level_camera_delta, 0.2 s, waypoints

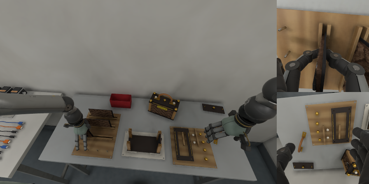R 376 559 226, 0 100 1, -100 -1 9, 108, tips 0 -64 145, 23 62 147, 0 62 147, -23 62 147. L -327 785 336, 0 100 0, 9 0 100, 1, tips 0 10 144, 23 -93 137, 0 -9 146, -23 -89 140. Base. Camera 829, 0 75 66, 100 0 0

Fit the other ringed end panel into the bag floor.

R500500500500500500501t500500500i500500500m500500500r500500500 L500497500500500500499t500474485i500504503m500540472r500499499 B500500500
